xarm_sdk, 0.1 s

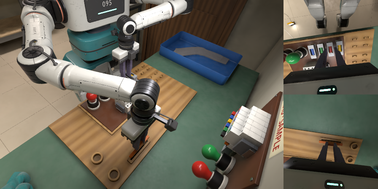R 605 -233 72, 0 0 -100, 10 -100 0, 23. L 302 -26 71, 0 0 -100, -10 99 0, 31. Base. Camera 765 -440 613, -43 52 -74, 71 70 8
right.set_servo_cartesian([604.8, -233.2, 71.7, 180.0, -0.2, 5.6])
right.set_gripper_position(150)
left.set_servo_cartesian([301.6, -26.4, 71.2, -180.0, 0.1, -174.3])
left.set_gripper_position(207)
base.move(0.0, 0.0, 0.0)

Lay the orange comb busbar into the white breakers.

right.set_servo_cartesian([585.8, -223.2, 99.7, 180.0, -0.1, 5.6])
right.set_gripper_position(0)
left.set_servo_cartesian([299.4, -14.5, 96.2, -180.1, 0.1, -174.3])
left.set_gripper_position(472)
base.move(-0.2, 0.0, 0.0)
